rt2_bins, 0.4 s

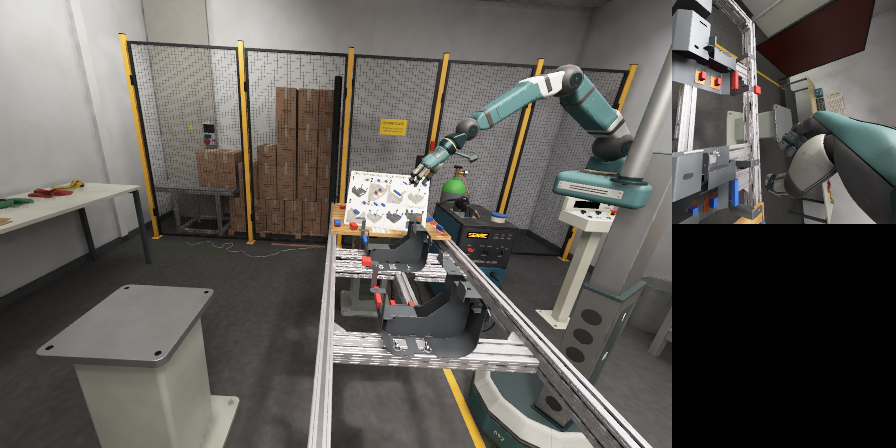R 372 656 331, 45 4 -89, -11 99 -1, 39, tips 15 20 124, 22 74 125, 4 74 125. Base. Camera -348 1455 517, 80 -50 -34, -51 -86 5

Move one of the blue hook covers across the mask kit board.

0 128 128 128 128 128 128 152 128 128 128 128 128 128 128 128 128 174 122 73
